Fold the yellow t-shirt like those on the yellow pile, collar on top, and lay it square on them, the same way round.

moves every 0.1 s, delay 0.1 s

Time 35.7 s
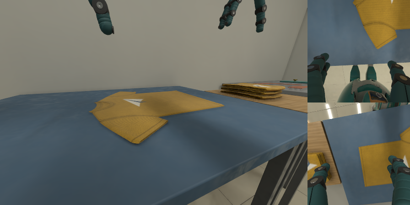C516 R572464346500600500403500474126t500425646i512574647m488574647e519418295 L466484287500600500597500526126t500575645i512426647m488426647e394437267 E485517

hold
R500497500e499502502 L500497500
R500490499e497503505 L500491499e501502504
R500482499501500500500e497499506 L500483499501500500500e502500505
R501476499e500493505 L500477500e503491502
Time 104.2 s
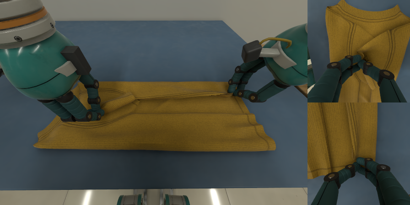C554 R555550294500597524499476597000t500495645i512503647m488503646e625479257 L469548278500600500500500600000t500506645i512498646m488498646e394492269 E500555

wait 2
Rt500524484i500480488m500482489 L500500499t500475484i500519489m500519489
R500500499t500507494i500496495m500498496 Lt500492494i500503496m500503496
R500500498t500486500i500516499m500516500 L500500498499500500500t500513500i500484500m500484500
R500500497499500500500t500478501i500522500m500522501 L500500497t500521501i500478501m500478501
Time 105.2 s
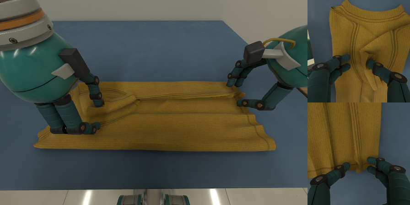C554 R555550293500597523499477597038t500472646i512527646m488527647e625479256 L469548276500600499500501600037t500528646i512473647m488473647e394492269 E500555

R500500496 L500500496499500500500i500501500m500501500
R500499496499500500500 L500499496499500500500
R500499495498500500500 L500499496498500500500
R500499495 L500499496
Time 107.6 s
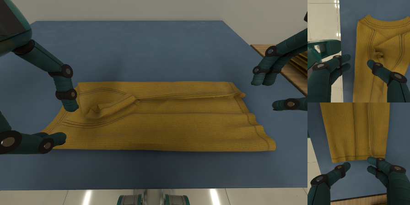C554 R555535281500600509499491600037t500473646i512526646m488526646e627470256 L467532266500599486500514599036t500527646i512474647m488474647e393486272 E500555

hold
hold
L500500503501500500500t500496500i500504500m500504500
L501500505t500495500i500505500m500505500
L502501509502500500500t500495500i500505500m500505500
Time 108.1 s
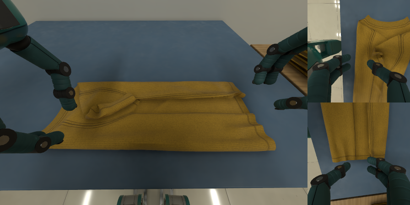C554 R555535281500600509499491600037t500473646i512526646m488526646e627470256 L467532266500599487500513599032t500525646i512476647m488476647e393486272 E500555

L502502513503500500500t500495500i500505500m500505500
L502503516503500500500t500495500i500505500m500505500
L503504517503500500500t500495500i500505500m500505500
L503505517503500500500t500495500i500505500m500505500
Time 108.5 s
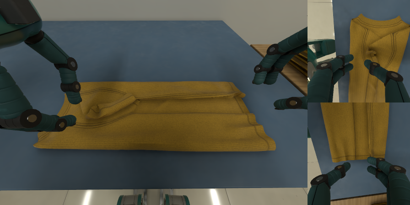C554 R555535281500600509499491600037t500473646i512526646m488526646e627470256 L468533272500600490500510600020t500519646i512482647m488482647e394485273 E500555

L503506516504500500500t500495500i500505500m500505500
L502507515t500495500i500505500m500505500
L502508515503500500500t500495500i500505500m500505500
L501509516503500500500t500495500i500505500m500506500
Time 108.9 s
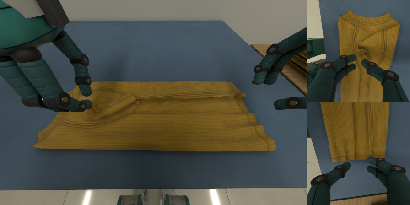C554 R555535281500600509499491600037t500473646i512526646m488526646e627470256 L469536280500600495500505600008t500513646i512488647m488488647e396486273 E500555

L501509515503500500500t500495500i500505500m500506500
L501511515t500495500i500506500m500506500
L501513514502500500500t500497499i500503499m500503499
L501515511t500488494i500510495m500510495
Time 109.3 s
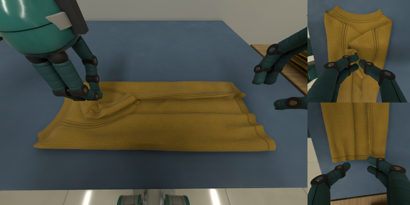C554 R555535281500600509499491600037t500473646i512526646m488526646e627470256 L470540286500600498499502600000t500507646i512494647m488494647e397488273 E500555

L502515506t500478487i500517491m500517491
L501514502501500499500t500477486i500518490m500519490
L500513500t500485492i500512494m500513494
L500510499t500493496i500506497m500507497
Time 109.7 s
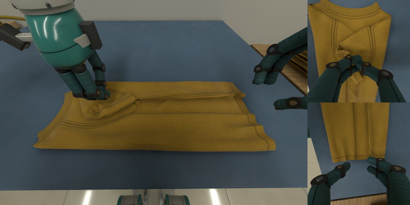C554 R555535281500600509499491600037t500473646i512526646m488526646e627470256 L470547289500600500500500600000t500501643i512498645m488498645e397491272 E500555

L500506499t500499499i500501500m500501499
L500503499t500503501i500498501m500498501
hold
Lt500501500
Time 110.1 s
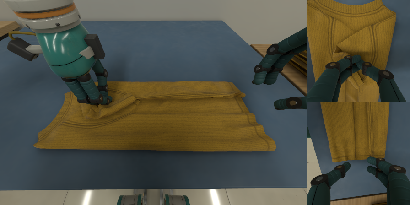C554 R555535281500600509499491600037t500473646i512526646m488526646e627470256 L470549289500600500500500600000t500505644i512496646m488496646e397492272 E500555

Lt500490495i500508497m500508496
Lt500480488i500516492m500516491
L500500499t500476483i500520488m500520488
L500500498t500477485i500519489
L500500496
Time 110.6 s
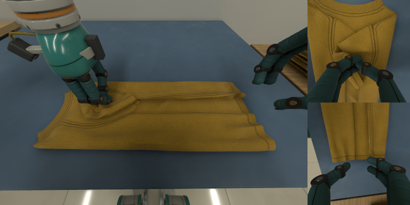C554 R555535281500600509499491600037t500473646i512526646m488526646e627470256 L470549288500600500500500600000t500500642i512499644m488499644e397492272 E500555

L501500495m500518490
L501500493
L501500491
L501500489499500500500
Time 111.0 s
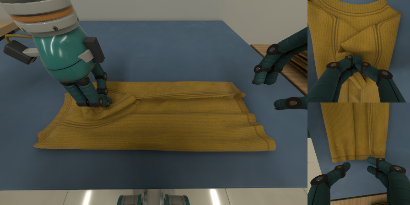C554 R555535281500600509499491600037t500473646i512526646m488526646e627470256 L471549285500600500500500600000t500500642i512499644m488499644e397493271 E500555

L501500488
L501500487498500500500
L501500487
L502501487498500500500
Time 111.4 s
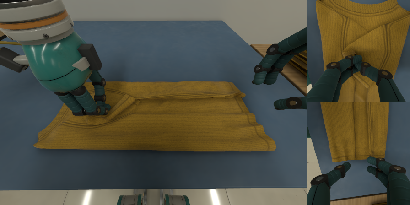C554 R555535281500600509499491600037t500473646i512526646m488526646e627470256 L471549280500600498500502600000t500499642i512499644m488500644e397494270 E500555

L501501487
L501500487498500500500
L501500487
L502501488498500500500
